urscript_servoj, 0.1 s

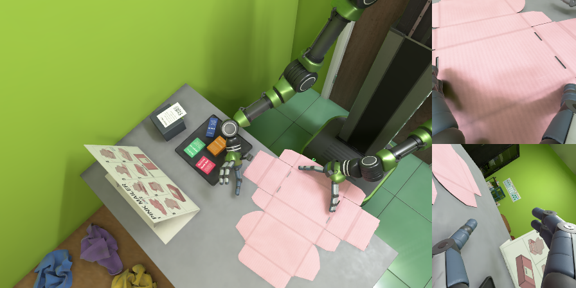R joints 16 22 56 58 -68 -62, 729 -202 85, 79 61 5, 20 -34 92, 94, tips 0 -56 146, 12 55 147, -12 55 147. L joints -17 -15 102 53 -50 48, 501 30 6, 77 -19 -61, -27 -96 -5, 126, tips 0 104 126, 12 -102 129, -12 -103 129. Torso joints 654. Base. Camera 953 141 1304, -23 -38 -90, -70 70 -12
servoj([0.2826, 0.3893, 0.9841, 1.0182, -1.1939, -1.0735]) # right
rq_move(64) # right
set_thumb([0.000, -0.056, 0.146]) # right
set_index([0.012, 0.055, 0.147]) # right
set_middle([-0.012, 0.055, 0.147]) # right
servoj([-0.2942, -0.2628, 1.7750, 0.9215, -0.8675, 0.8327]) # left
rq_move(0) # left
set_thumb([0.000, 0.104, 0.126]) # left
set_index([0.012, -0.102, 0.129]) # left
set_middle([-0.012, -0.103, 0.129]) # left
set_torso([0.654])
set_base([0.000, 0.000, 0.0000])

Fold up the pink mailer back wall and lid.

servoj([0.2823, 0.3900, 0.9845, 1.0175, -1.1943, -1.0722]) # right
servoj([-0.2935, -0.2646, 1.7654, 0.9286, -0.8640, 0.8247]) # left
set_thumb([0.000, 0.104, 0.125]) # left
set_index([0.012, -0.103, 0.128]) # left
set_middle([-0.012, -0.102, 0.129]) # left
set_base([0.000, 0.000, -0.0001])
